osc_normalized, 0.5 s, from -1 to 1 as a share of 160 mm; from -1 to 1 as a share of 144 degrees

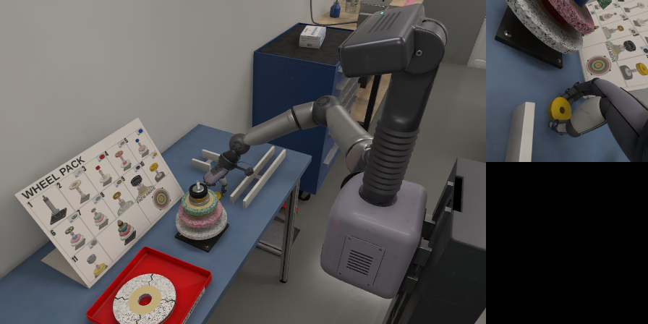R 547 -190 12, 0 0 -100, 62 78 0, 37, tips 13 15 104, 20 65 105, 5 65 105, -8 34 52. Base. Camera 38 558 806, 38 -71 -59, -88 -47 0

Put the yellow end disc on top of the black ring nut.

[-0.011, 0.042, 0.284, 0.000, 0.000, 0.000, 0.46, -0.006, -0.030, 0.007, 0.006, 0.008, 0.002, 0.000, 0.015, 0.006, 0.000, 0.006, -0.018, 0.000, 0.000, 0.000]
